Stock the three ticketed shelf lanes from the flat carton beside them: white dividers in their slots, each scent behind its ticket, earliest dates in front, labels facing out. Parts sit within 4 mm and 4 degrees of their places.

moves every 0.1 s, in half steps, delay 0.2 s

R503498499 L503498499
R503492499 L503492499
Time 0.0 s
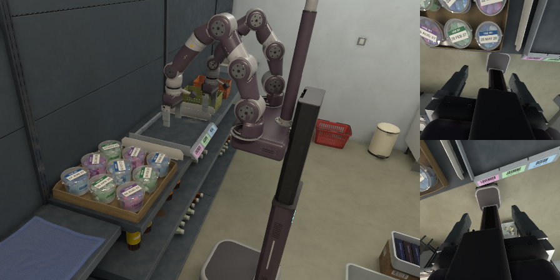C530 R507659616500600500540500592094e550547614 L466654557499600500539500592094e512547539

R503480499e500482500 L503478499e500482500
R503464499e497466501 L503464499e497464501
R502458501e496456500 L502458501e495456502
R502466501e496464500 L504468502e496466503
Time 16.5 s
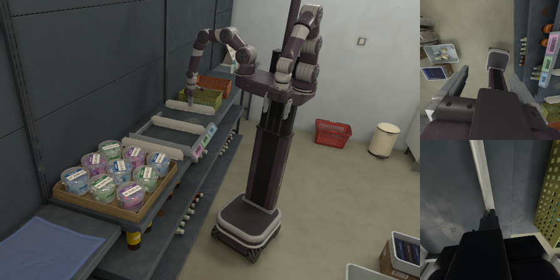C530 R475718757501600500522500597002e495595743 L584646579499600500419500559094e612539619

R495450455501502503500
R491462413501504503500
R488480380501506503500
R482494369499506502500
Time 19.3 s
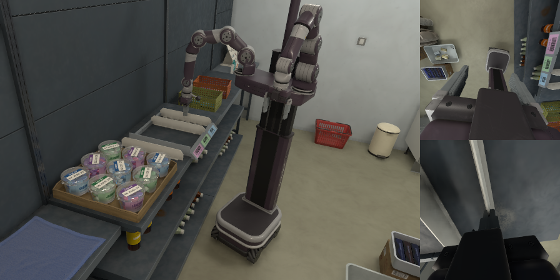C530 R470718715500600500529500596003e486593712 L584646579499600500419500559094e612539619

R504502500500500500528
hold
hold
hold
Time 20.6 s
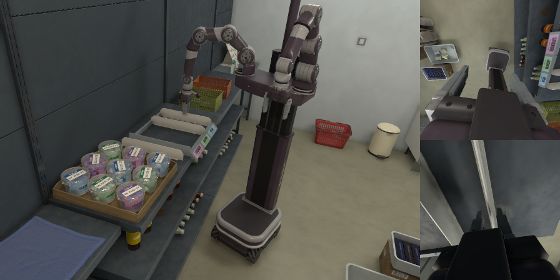C530 R470709715500600500529500596030e490583712 L584646579500600500419500559094e612539619

R502448501
R502464501
R502482501
hold
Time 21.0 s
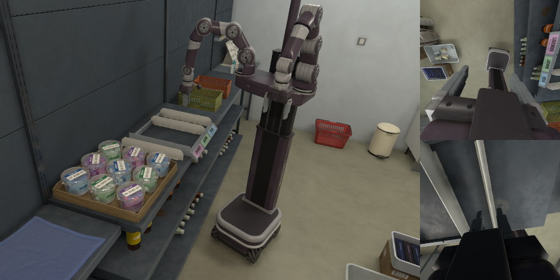C530 R471697715500600500529500596030e494573712 L584646579500600500419500559094e612539619

hold
R504498500
hold
B504501500
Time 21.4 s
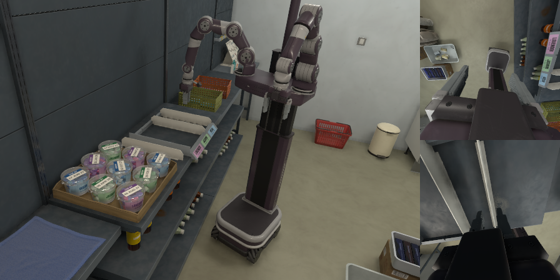C530 R470695715500600500529500596030e494573712 L584646579500600500419500559094e612539619

B511503500
B520506500
B528508499
B536510499
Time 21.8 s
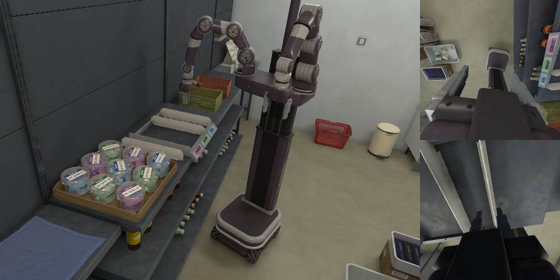C530 R469695712500600500529500596030e492573707 L583645576499600499419500559094e610539615

B543511499
B548513499
B553515499
B559516499
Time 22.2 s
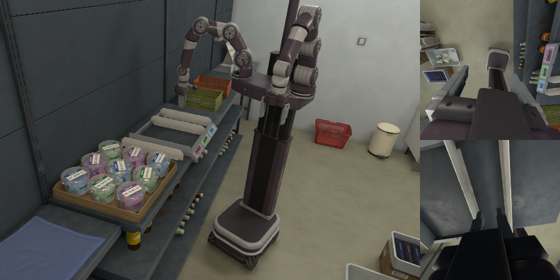C530 R463695694500600500529500596030e486573691 L576646559499600500419500559094e603539598

B562517499
B564517499
B566518499
B567518499
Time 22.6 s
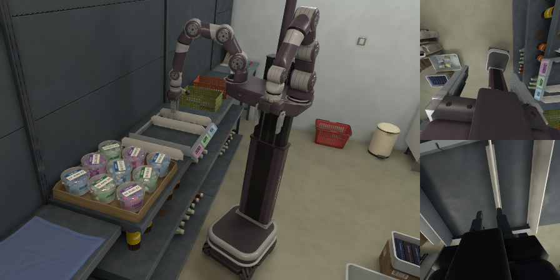C530 R453695670500600500529500596030e477573666 L566646534499600499420500559094e594539574

B566518498
B563517498
B560516499
B557516499
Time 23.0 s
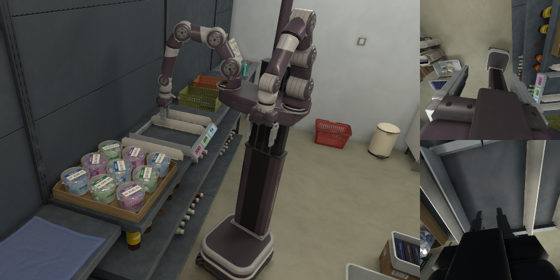C530 R443695643500600500530499595030e466573640 L554646506500600500420500560094e583539547

B553515499
B547513499
B541511500
B532509500
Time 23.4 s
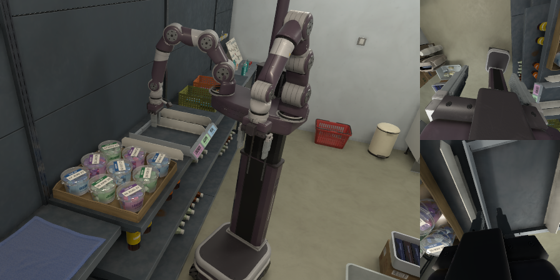C530 R434695622500600500530500595030e458573619 L546646485500600500420500560094e574538525

B525507499
B517504499
B509502500
hold
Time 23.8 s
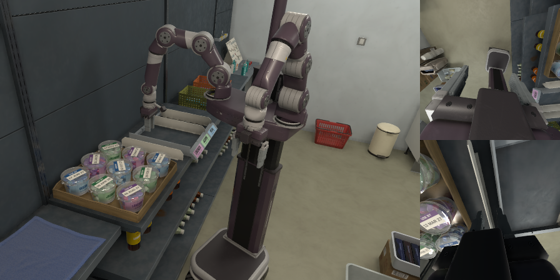C530 R430695611500600500530499595030e453573608 L541646474500600500420500560094e570538514

hold
R502498501
hold
hold
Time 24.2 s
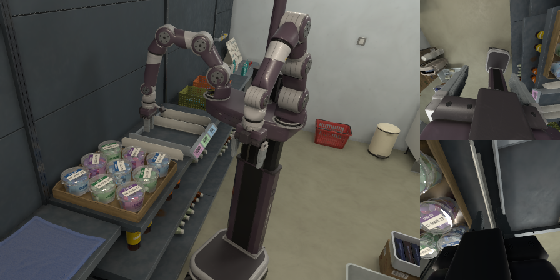C530 R430695611500600500530500595030e453573607 L541645474499600499420500560094e569538514

R510518489500498500510
R517536484
R517538484
R513528486
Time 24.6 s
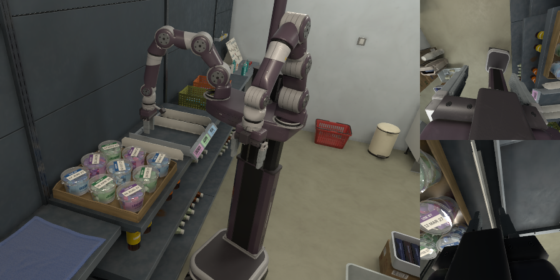C530 R431699609501600500529500596040e451576606 L541646473500600500420500560094e569539513

R512518493500498500500
R508508497
hold
R503498499
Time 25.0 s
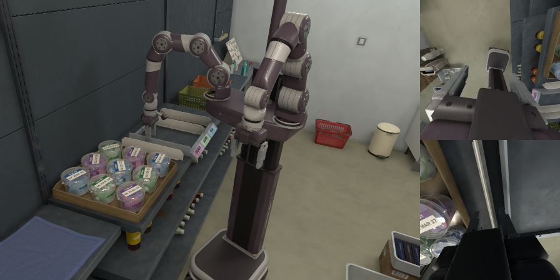C530 R433704607501600500528499596040e450580605 L541646474500600500420500560094e569539513

hold
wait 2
R507516499
R511534496499500502495
R511548496
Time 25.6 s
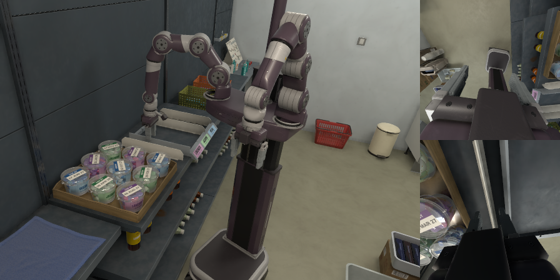C530 R433704607500600500528500596040e450581605 L541646474500600500420500560094e569539513

R510554498500500500492
R507546499
R504530500501500503468
R504514500
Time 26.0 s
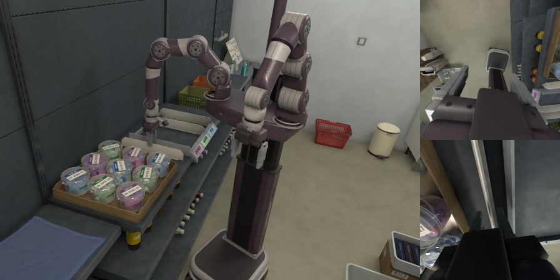C530 R434715606501600500528500596032e447591605 L541646474499600500420500560094e569539513

hold
R503502499500500500500
R502498501
R502478501
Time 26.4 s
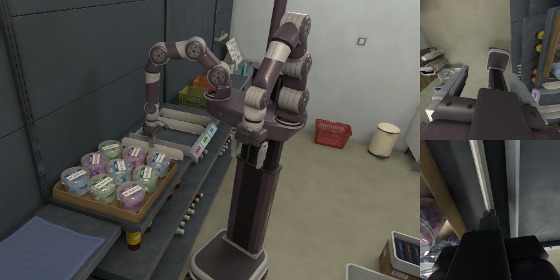C530 R434718606500600500528500596002e446592605 L541646474499600500420500560094e569539513

R502452501
R503418504
R507402512
R524422552
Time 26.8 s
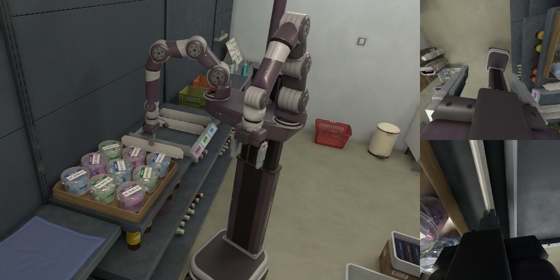C530 R434712606500600500528500596002e449584605 L541646474500600500420500560094e569539513

R539460593500502500500
R549488618501502503500
R551498623
R550502625
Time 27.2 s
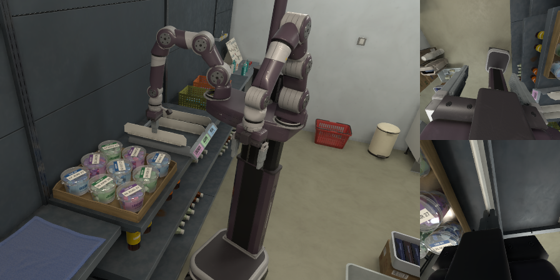C530 R440698619499600500529500596002e456574618 L541646473499600500420500560094e569539513

R549506618502500501500
R544526593
R533544563
R518546531502500501500
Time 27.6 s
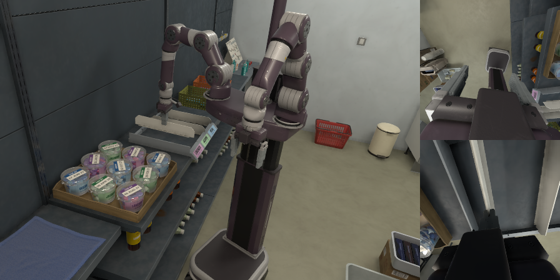C530 R449700644498600500529500596002e464576636 L541646474499600500420500560094e569539513

R507538512
R504522502
R503508499
R503500499
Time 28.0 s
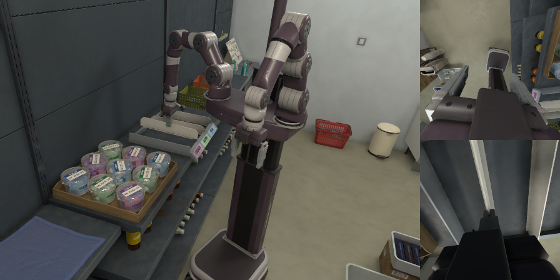C530 R452709650498600501529500596002e464584640 L541646474499600500420500560094e569539513

hold
hold
hold
R500500500
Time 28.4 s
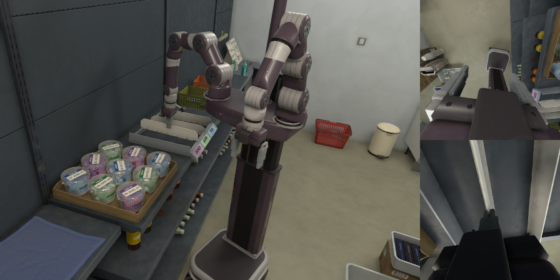C530 R452710650497600501529500596002e464585640 L541646474499600500420500560094e569539513

R499504502
R501512503
R504518500
R508512497
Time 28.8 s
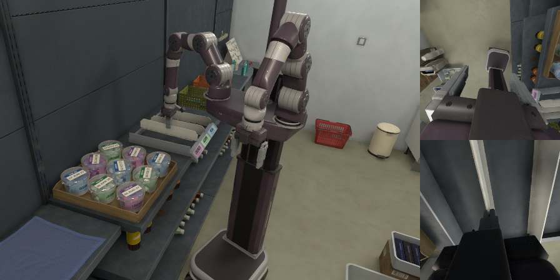C530 R451711651497600501529500596002e464586641 L541646474500600500420500560094e569539513

R511506496
R507506499499500497500
R503512499498500495500
R501522498
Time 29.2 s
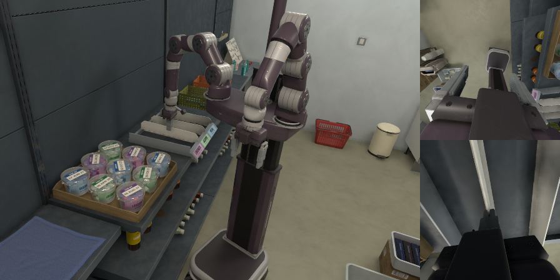C530 R452714650498600501529500596002e464588641 L541646474499600500420500560094e569539513

R501526498
R500516500
hold
hold
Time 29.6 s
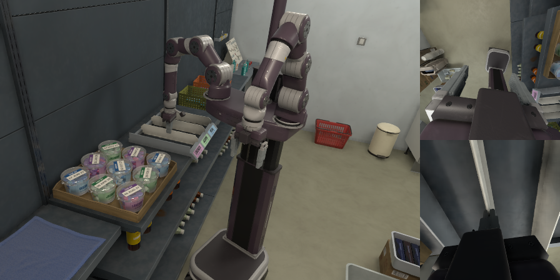C530 R452718650500600500529500596003e461592643 L541646474499600500420500560094e569539513

hold
R503504499500500500528
R503502499
hold
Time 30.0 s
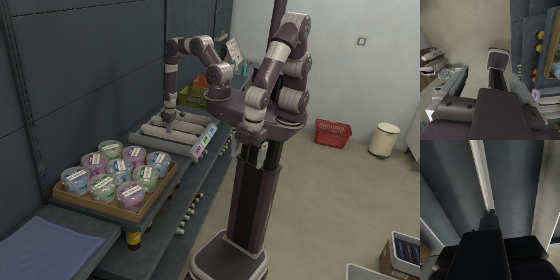C530 R452718650500600500529500596010e461592643 L541646474499600500420500560094e569539513

hold
hold
R503496499
R503492499
R500472500
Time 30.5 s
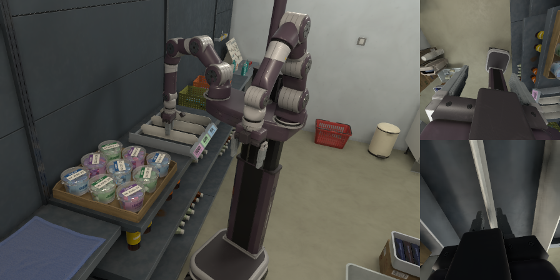C530 R452718650500600500529500596030e461593643 L541646474499600500420500560094e569539513

R500448496500498500532
R501426476500482500500
R501416449500466500540
R498440410500454500532e500442424 Le500500500
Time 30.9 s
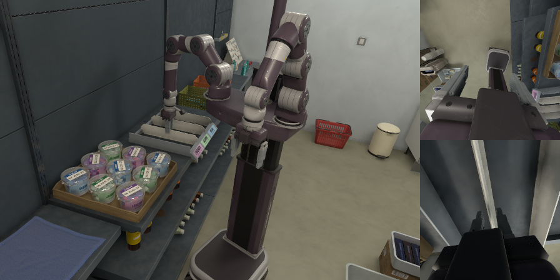C530 R452711650500600500527500596057e462583640 L541646474500600499420500560094e569539513

R493472378500448500500e494474399 Le501500498
R492490362500444500500e498492386 Le501500498
R490494361498444499500e506498383 Le498500499
R475496365498444499500e496502391
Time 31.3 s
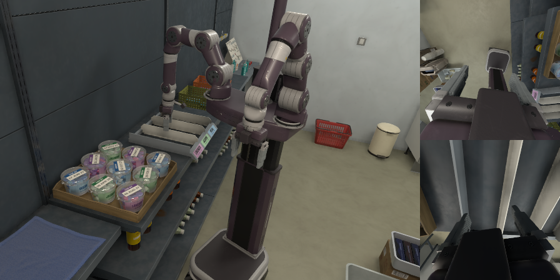C530 R451701630499600501493499600094e462575620 L541646474499600499420500560094e569539513

R459496371498444499500e484504396
R454494368498444499500e488504398
R461494367498444499500
R476494363496444500500
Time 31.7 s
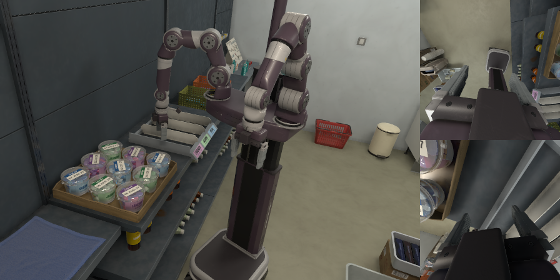C530 R444700602500600501455499589094e461575598 L541646474500600499420500560094e569539514

R493494361489446499500
R510494358476448499500
R520494356463450498500
R525492367461454498500
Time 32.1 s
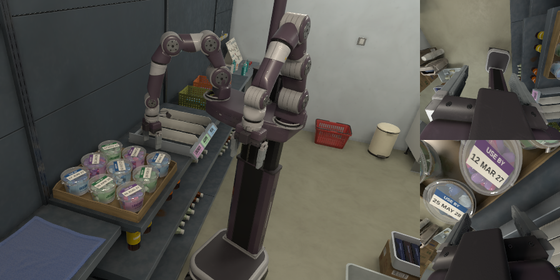C530 R439699573501600497424502565094e463577581 L541646473500600499420500560094e570539514

R526492384464460500500
R520494418473474500500
R514496449482484500500
R509496473488492501500
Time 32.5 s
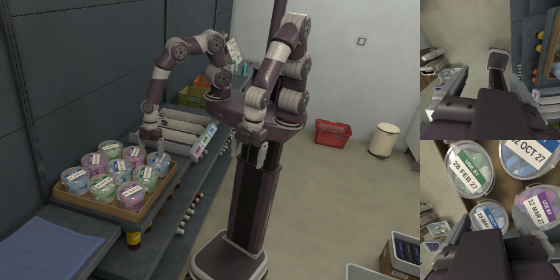C530 R444698547506597475408515536094e470582576 L541646474499600500420500560094e570539514

R504498487
R502498496497498501500
R503498499
hold
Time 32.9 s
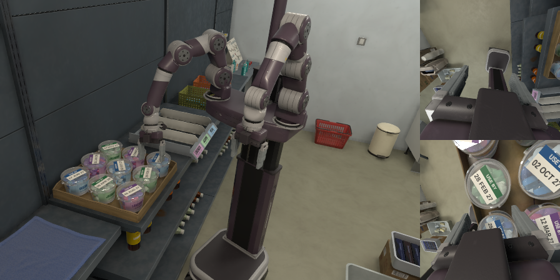C530 R446698542507595469406517530094e471583576 L541646474500600500420500560094e570539514

hold
hold
R506508501
R509522500
R509536500
